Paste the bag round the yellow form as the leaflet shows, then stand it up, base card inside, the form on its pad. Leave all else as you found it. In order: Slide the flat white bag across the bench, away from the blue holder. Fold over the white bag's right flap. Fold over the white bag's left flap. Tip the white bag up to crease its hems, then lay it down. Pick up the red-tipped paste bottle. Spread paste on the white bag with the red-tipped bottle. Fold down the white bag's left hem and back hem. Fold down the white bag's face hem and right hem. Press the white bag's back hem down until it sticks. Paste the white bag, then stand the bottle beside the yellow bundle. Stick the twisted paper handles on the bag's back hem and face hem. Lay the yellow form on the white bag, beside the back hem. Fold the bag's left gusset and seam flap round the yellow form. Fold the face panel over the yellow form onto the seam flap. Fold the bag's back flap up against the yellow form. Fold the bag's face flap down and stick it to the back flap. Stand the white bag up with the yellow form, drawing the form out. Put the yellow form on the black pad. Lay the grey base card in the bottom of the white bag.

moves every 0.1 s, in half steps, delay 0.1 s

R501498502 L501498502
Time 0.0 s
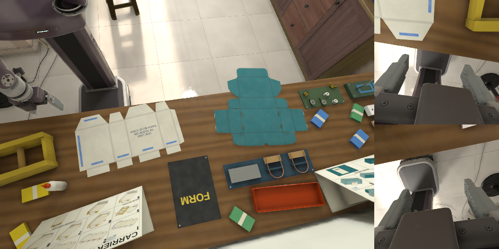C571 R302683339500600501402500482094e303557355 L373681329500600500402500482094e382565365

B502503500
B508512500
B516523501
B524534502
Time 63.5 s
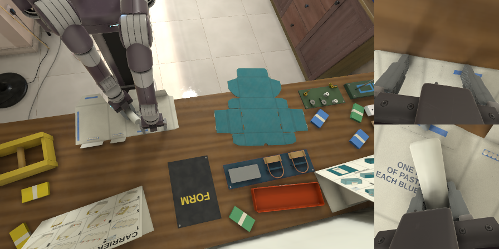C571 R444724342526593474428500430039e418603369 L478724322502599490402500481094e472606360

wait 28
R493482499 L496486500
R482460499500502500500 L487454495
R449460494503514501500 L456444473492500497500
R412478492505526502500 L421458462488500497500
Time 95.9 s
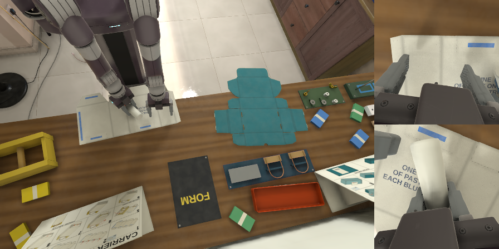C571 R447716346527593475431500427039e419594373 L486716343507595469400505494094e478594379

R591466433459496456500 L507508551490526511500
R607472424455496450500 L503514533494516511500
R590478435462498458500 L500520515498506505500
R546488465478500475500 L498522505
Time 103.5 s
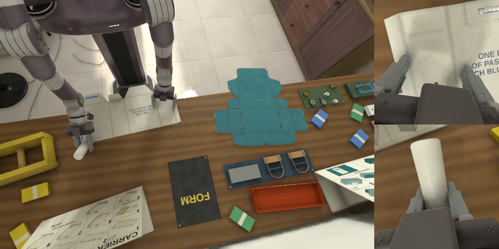C571 R398715293508557418400500490039e389614354 L488723352497593462400500509093e487601381

R440512491500516500500
R477514497
R496510502
R502502504
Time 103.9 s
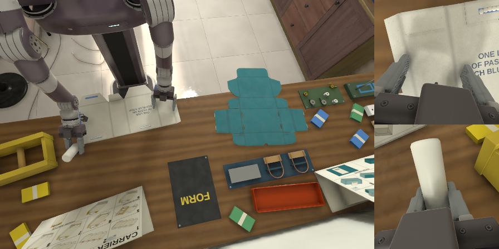C571 R390718292502557418400500497039e386617353 L488723352497593463400501509093e487601381

R499500513
R497500523
R494498527
R493498525
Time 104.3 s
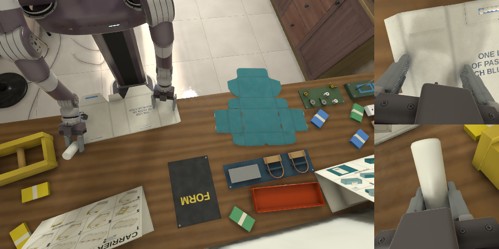C571 R389718296502558418400500497039e385616354 L488723352497593462400501509093e487601381

R493500525
R495500524
R496500526
R494500527
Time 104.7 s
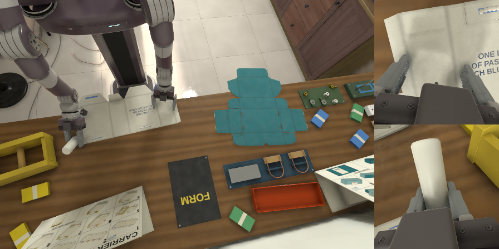C571 R388718301502558418400500497039e385616355 L488723352497593462400501509093e487601381

R493500525
R495500524
R493500525
R494500527
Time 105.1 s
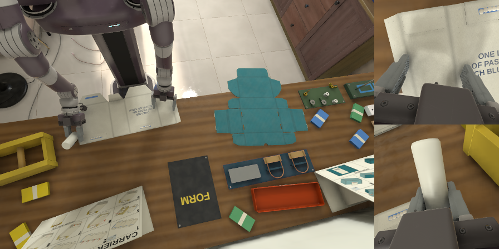C571 R386718307502558418400500497039e385616356 L488723352497593462400501509093e487601381

R494498527
R495500524
R494500522
R494500527
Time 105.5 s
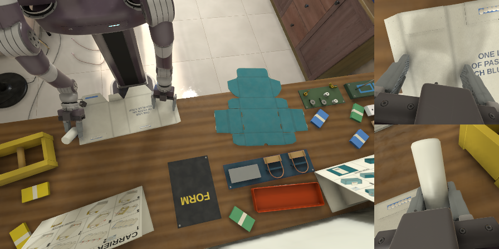C571 R385718312502558418400500497039e384616357 L488723352497593462400501509093e487601381

R494500527
R493500525
R493500525
R494500527
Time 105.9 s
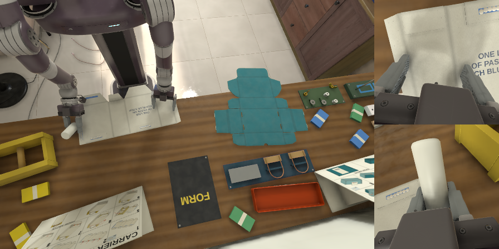C571 R383718318503558418400500497039e384616358 L488723352497593462400501509093e487601381

R496498526
R495498524
R495500524
R493500525
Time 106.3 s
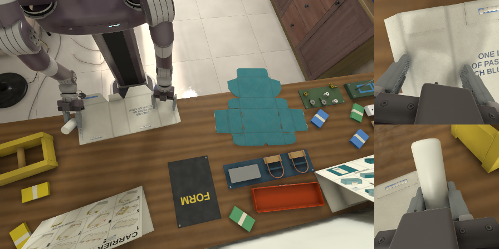C571 R382718324503557418400500497039e383617360 L488723352497593462400501509093e487601381

R494500527
R494500522
R497500514
R499498507
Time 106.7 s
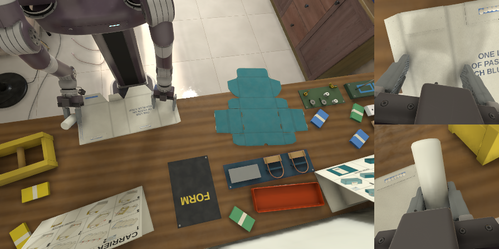C571 R381718328503558418400500497039e383618361 L488723352497593462400501509093e487601381

R501492502
R506488508501498502500
R519496540510490502500
R534506570519480503500
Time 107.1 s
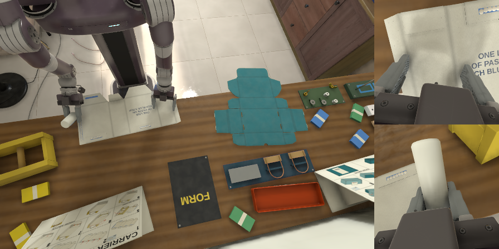C571 R382717332504560420400499494039e384615361 L488723352497593462400501509093e487601381

R539512581520474502500
R536514574520476502500
R523518544513486501500
R512518517
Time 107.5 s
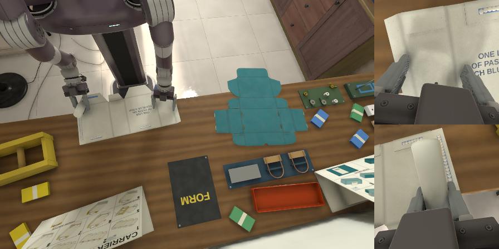C571 R389720347515570430402500479039e388615364 L488723352497593462400501509093e487601381

hold
R503502501
R511500504
R522498506
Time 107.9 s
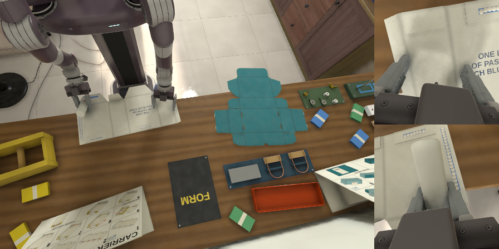C571 R390721348515571431402500479039e390616365 L488723352497593462400501509093e487601381

R527498506
R527498508
R525498509
R525500509
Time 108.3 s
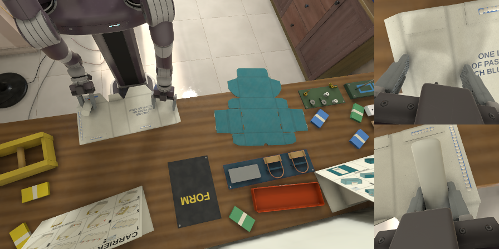C571 R395721349515570431402500479039e399616369 L488723352497593462400501509093e487601381

R527500508
R527498506
R527498506
R523500508
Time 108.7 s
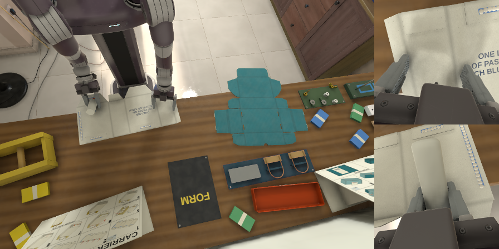C571 R401721350515570431402500479039e407615373 L488723352497593462400501509093e487601381

R514500503
R506498499
R502490499
R500484500
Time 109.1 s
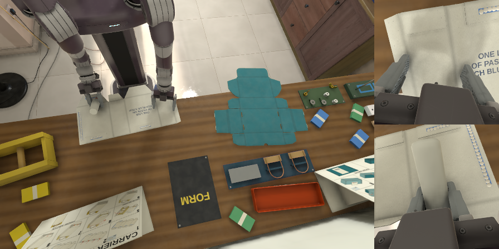C571 R403721351515570431402500479039e409614375 L488723352497593462400501509093e487601381

R498488501
hold
hold
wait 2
R496466465 L499476498
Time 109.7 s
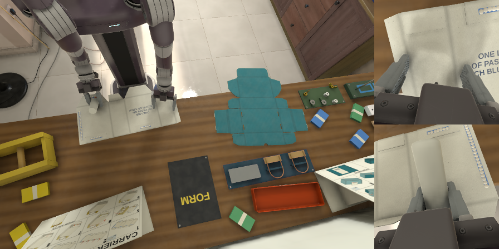C571 R403719351515570431402500479039e409613375 L488723352497593462400501509093e487601381

R491432428 L499442492500498500500
R484418413 L497436467499494492500
R482420417499502498500 L492452445496488485500
R480432417497514488500 L487470429494488487500
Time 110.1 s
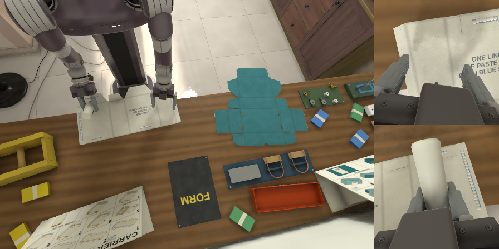C571 R401706336515571431402500479039e396594365 L488714347502592462400504505094e480591382

R482446418496532476500 L487484423497490493500
R484460422494556457500 L485488419500492500500
R482474427494574440500 L483490420500494504500
R482482432492580430500 L483490420501496506500
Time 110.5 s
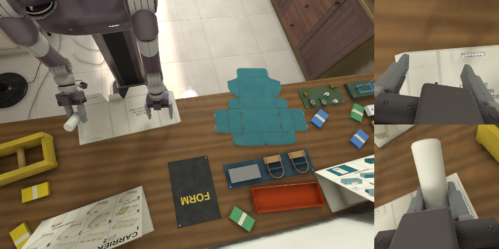C571 R397695318509566425403524510039e391588363 L485710330508592461400508498094e474593377

R482484432489580429500 L481490421503494507500
R482484432485578426500 L482488423502494506500
R480486433482576423500 L481488421502494506500
R479484431478572423500 L479490422501494506500
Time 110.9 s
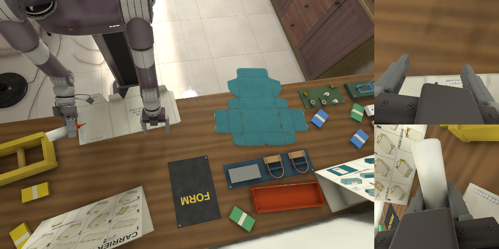C571 R392692302496557418451570552039e391591361 L481708312505593463400503494094e471597370

R481484430475570422500 L481490421496492506500
R481486430472570419500 L482488418493492505500
R482486432469566418500 L482488418493492505500
R481484430466562417500 L484488418491488499500
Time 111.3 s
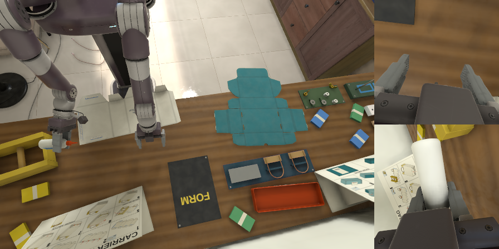C571 R388690286482547414527587542039e391598358 L477706294504592462401499488094e469605365

R479484431464560415500 L487488423489486496500
R480484433457556416500 L494490455491490495500
R482486434453554416500 L496494486
R483490440449548417500
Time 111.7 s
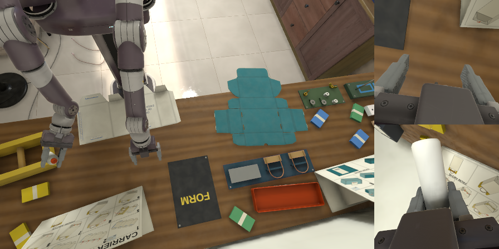C571 R383687270469537412583555494039e391607354 L474704281509590458402500480094e466611362

R483500444449542422500 L502498504
R484526448462528442500
R487550454481514471500
R487566464491506489500
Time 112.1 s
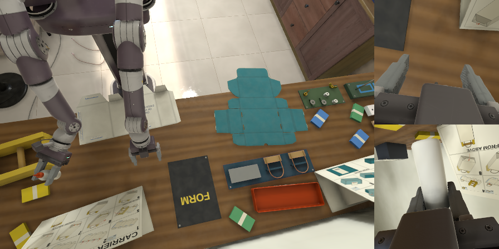C571 R379690256460526412592504460039e389625351 L475704281509590457402500480094e466611362

R490574476
R493562488
R497544497
R501530502
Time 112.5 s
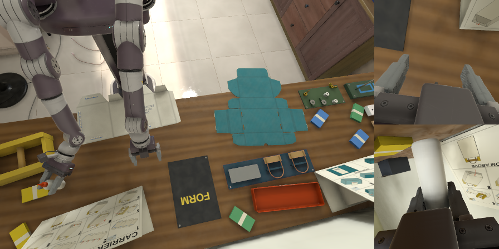C571 R376703250459525412591500458039e387643351 L474704281509590457402500480094e466611362

R502522506
R503512507
hold
R500500504
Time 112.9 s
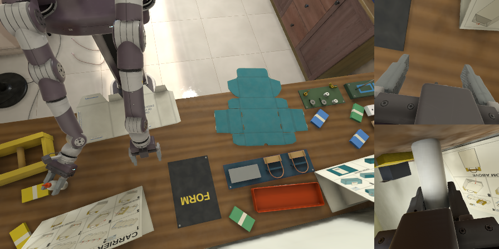C571 R376707250460524412591500458039e387648352 L474704281509590457402500480094e466611362

hold
hold
hold
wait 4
R500500504502500499527
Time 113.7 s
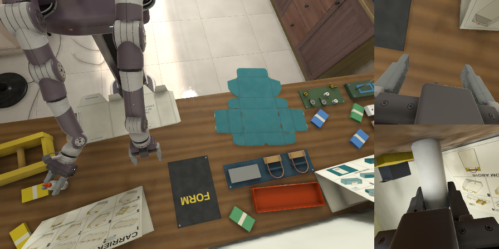C571 R376707250460524412591500458039e387648352 L475704281509590457402500480094e466611362

hold
hold
hold
hold
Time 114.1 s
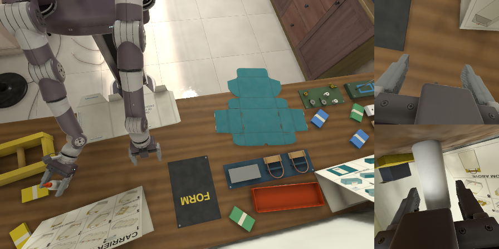C571 R376708251460525412591500458066e387647352 L474704281509590457402500480094e466611362

hold
R507492517
R517486540
R524472557
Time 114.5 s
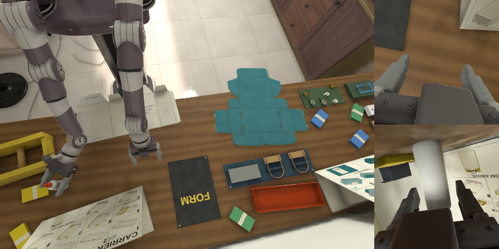C571 R378707253460525412591500459066e389643353 L474704281509590457402500480094e466611362

R524460561
R523444560
R523428558
R518436542
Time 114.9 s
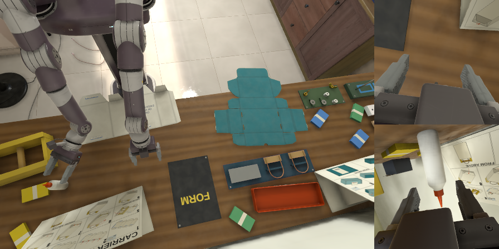C571 R383698266461525412591500459066e393624357 L475704281509590457402500480094e466611362

R507466521
R501490506
hold
hold
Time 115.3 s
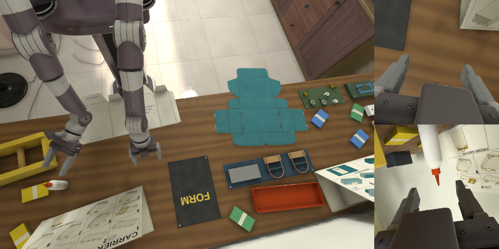C571 R385691270460525412591500459066e394620358 L475704281509590457402500480094e466611362

R516502502524476526493 L500496504500500500460
R534510503550452550500 L500496504500500500460
R541512504554440560500 L499496503500500500460
R543512503548432562500 L501498502500500500464
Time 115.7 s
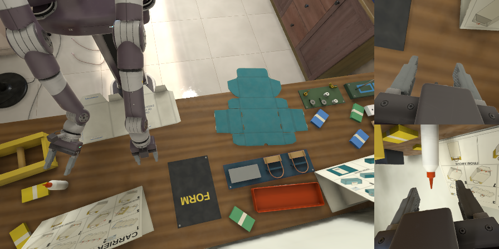C571 R390693270473538412594530484066e393612356 L475704281509590457402500480040e466611362

R541512504539426560500
R542510506534420559493
R544510505525416559500 L499498503
R544508507518414557493
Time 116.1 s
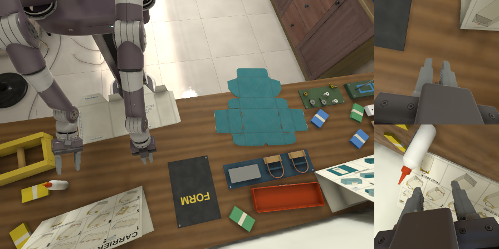C571 R399696270500557418563564544052e388605355 L475704281509590458402500480017e466611362

R541510509513416562500
R539510509512416569493
R536512508509418572500
R536510508507420571493
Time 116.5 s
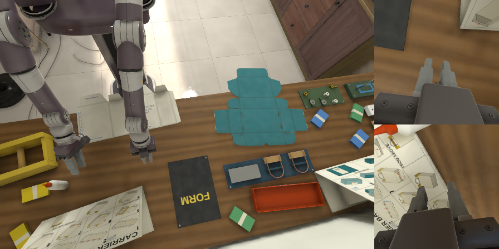C571 R408699271517571432489570570038e388603352 L475704281509590457402500480017e466611362

R534508509505426563500
R532506508505428557493
R530506509505430552500
R533506510506426550493e519508483
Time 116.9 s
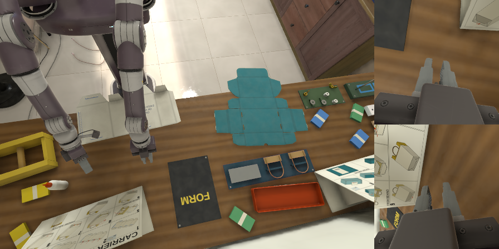C571 R414702272516582445425547547024e392604350 L475704281509590457402500480017e466611362

R534508509506422550500e522514484
R534508507501418554500
R528506505496424556500
R515502504495456535500
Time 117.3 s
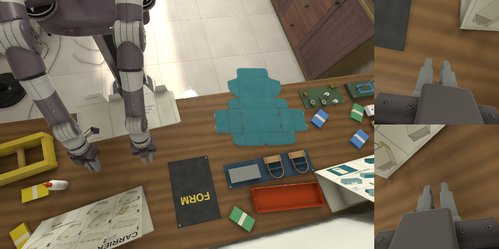C571 R421704274511589457401510494017e397607349 L475704281509590457402500480017e466611362

R503498503498486512500
hold
hold
hold
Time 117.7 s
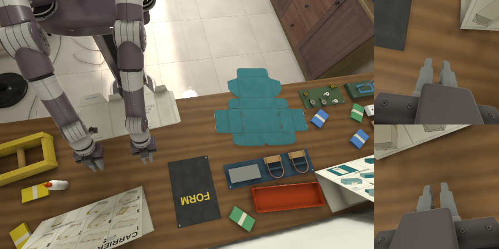C571 R423704274508590457402499481017e398607349 L475704281509590457402500480017e466611362

hold
R500498504
hold
hold
R499496503
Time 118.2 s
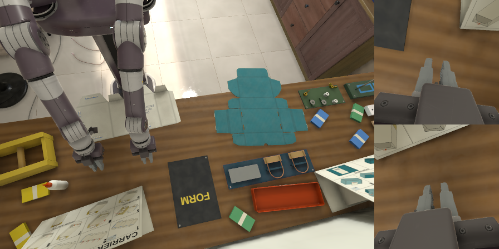C571 R423704274508590457402500481017e398607349 L475704281509590457402500480017e466611362

B500502500
B501506500
B502511500
R503498503 B503517500
B504523499
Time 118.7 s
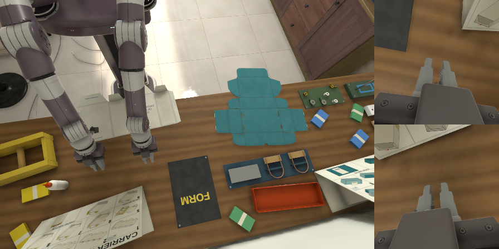C571 R425704274508590457402500481017e403607349 L478704281509590458402500480017e471611362

B505529499
B506534500
B506539500
B507544499
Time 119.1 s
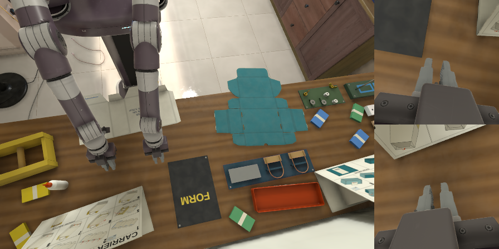C571 R439704274508590457402500481017e417607350 L491704281509590457402500480017e485611363

B508549499
B509552499
B509556499
B510560499
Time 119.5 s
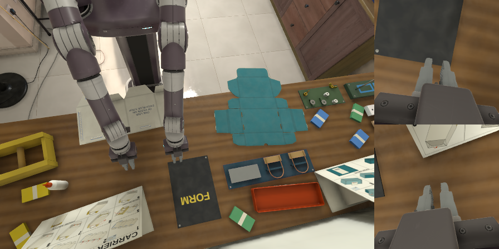C571 R461704275508590457402500482017e440607350 L513704282509590457402500480017e508611364

B511563499
B511565499
B511568499
B511570499
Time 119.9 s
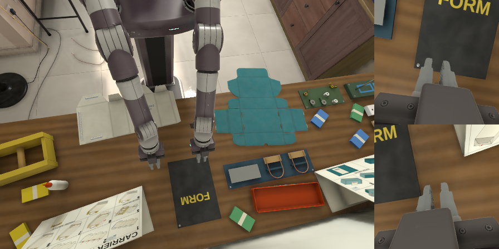C571 R489704276508590457402500482017e469607351 L541704283509590457402500480017e537611364

B512571499
B512571499
B512572499
B512573499
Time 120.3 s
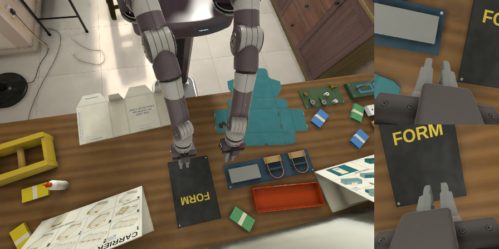C571 R520704277507590457402500482017e501607352 L572704283509590457402500481017e569611365

B512571499
B512570498
B512568498
B511567499
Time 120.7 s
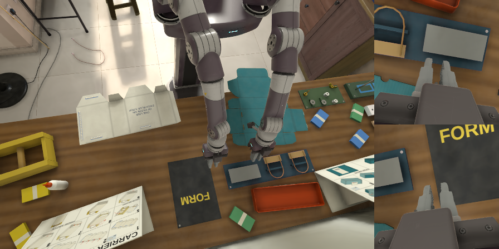C571 R551704278507590457401499483017e532607353 L603704284508590457402500481017e599611366

B510565499
B510562499
B510558499
B509555499
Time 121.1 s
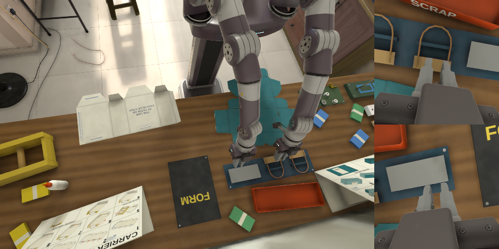C571 R579704279507590457401499483017e559607354 L631704285508590457402500481017e627611366

B508550499
B508547500
B507542500
B506537499
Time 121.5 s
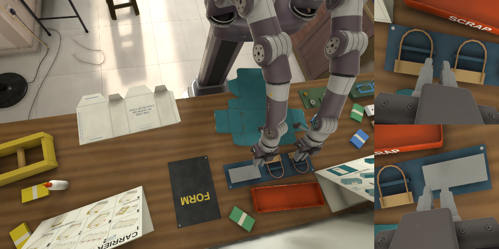C571 R601704279507590457401499483017e580607354 L653704285508590457402500482017e648611366

B505531499
B505526500
B504521500
B502515499
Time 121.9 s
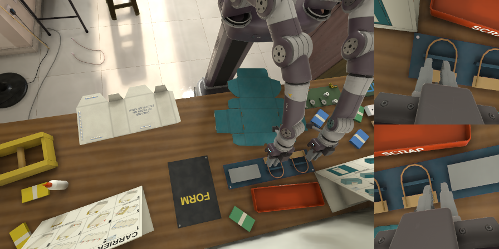C571 R614704279507590457401499484017e592607354 L666704285508590457402500482017e660611366

B501509500
hold
hold
hold
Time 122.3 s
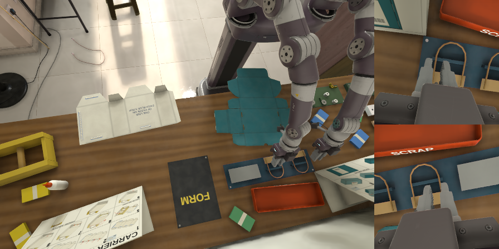C571 R617704279507590457401499484017e594607355 L670704285508590457402500482017e662611367

hold
hold
hold
R501526493496498500500 L503524497496500500500
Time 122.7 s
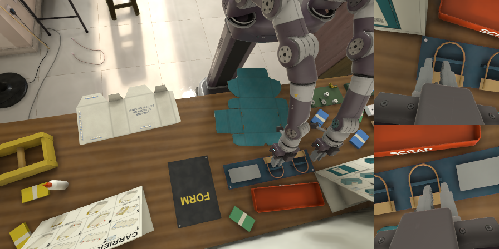C571 R617704279507590457401500484017e594607355 L669704285508590457402500482017e662611367

R503552481493498499500 L504550489491498499500
R501560482495498498500 L504556489493498499500
R500550485495498498500 L503544492493498499500
R499540494495498498500 L500534500
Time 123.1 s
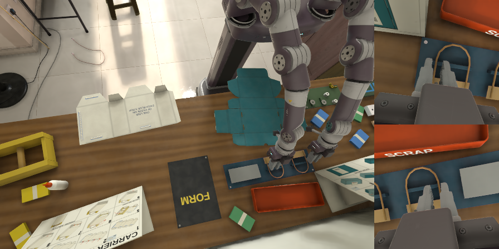C571 R617714275508588454402500482017e594621353 L670714283509588454402500481017e662623367

R500526500 L499522503
R500512504 L500512504
hold
R499500503
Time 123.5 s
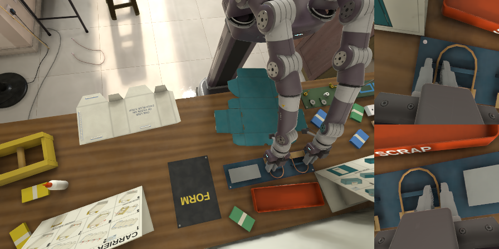C571 R618719275509587452402500481017e594625354 L670718283509587452402500480017e662627367

hold
R499498503500500500484 L501498502500500500483
hold
hold
